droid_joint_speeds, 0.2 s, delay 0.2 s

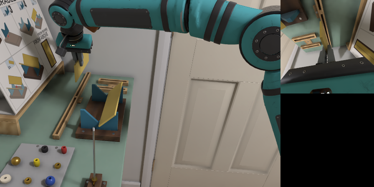R joints 30 25 73 -24 74 71, 776 -518 928, -6 -42 -91, 99 -11 -1, 4. Camera 645 333 1283, -11 -87 -49, -99 8 8

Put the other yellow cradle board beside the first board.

[-0.28, -0.04, 0.12, -0.21, 0.63, 0.02, 1.00]
